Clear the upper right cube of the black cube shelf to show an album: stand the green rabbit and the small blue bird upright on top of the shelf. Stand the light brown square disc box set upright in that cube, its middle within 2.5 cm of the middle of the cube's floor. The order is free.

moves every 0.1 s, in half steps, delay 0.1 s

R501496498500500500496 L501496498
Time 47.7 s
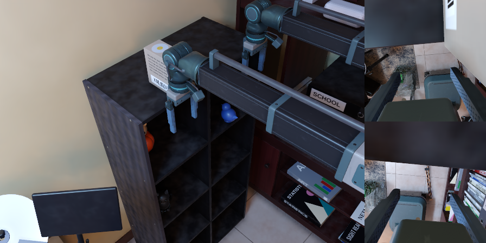C544 R555690503500600500572500569080e572627484 L492690442499600500572501570080e511627425

R498496499506500506500
R494494499514500515500 L504496498
R491490500522498522500 L506496494
R490484501526498527500 L507496492
R488478500528500528500 L507496492501500498500
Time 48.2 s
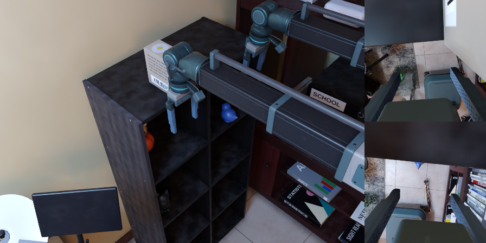C544 R552689503486598515572500570079e579627475 L493690442500600500572501570080e511627424

R488472500528500528500 L508496493
R488466500528498528500 L509496492
R490460501528498528500 L510496490
R490454501528500528500 L510496490
R488450500528500528500 L510496490
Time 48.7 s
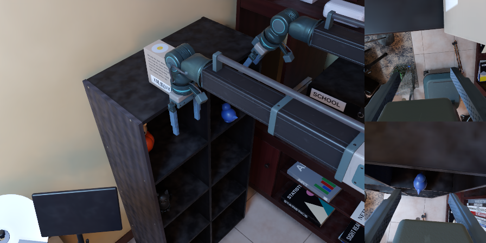C544 R549680504462584539571500570076e591627461 L495690440500600500572500570080e513627422

R489444499528498528500 L510496490
R489440499528498528500 L510496490
R489436499525498528500 L509496492
R491434500525500528500 L507496492
R494440499522500522500 L506496494
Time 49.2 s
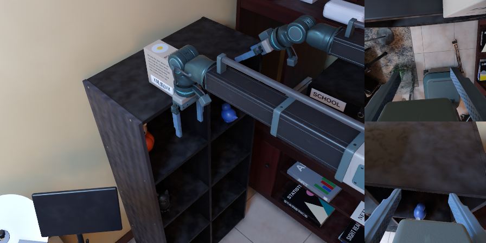C544 R546665504443559557570500571076e600627451 L497690438500600500572500570080e515627420

R495454497516500516500 L505496496
R497470498510500510500
R501486498 L502496497
hold
hold
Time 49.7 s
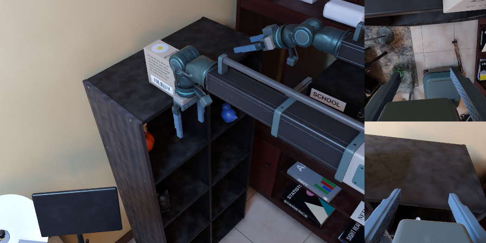C544 R545659504438550561570500571076e601627448 L498690437500600500572500570080e515627419

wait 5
L503498499
R504502498 L503502499
R504510498e502514501 L501510498e500514500
R501516498e499522502 L501518498e500522500
R501524498e499528502 L501524498e500528500
R501530498e499534502 L501530498e500534500
